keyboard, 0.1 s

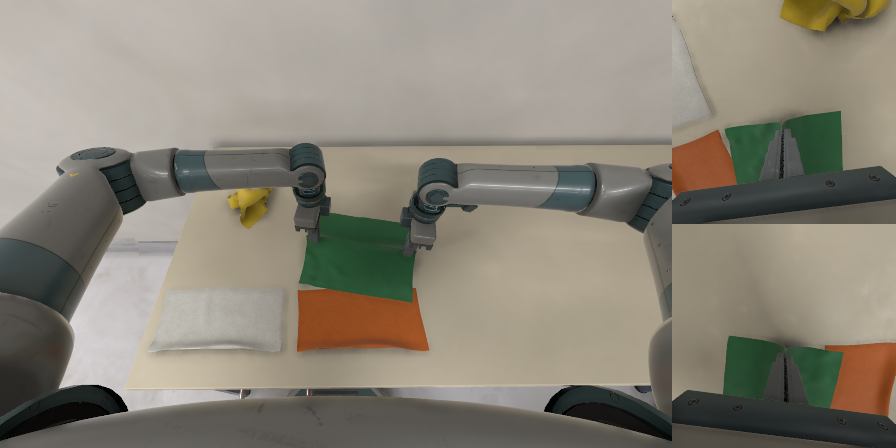R 190 642 361, 0 100 0, -16 0 -99, 2. L -58 642 404, 0 100 0, 16 0 99, 2. Base. Head 0 55. Camera 1490, 0 82 57, 100 0 0

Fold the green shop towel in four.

R> r14 w4 x2 L> r14 w3 x1
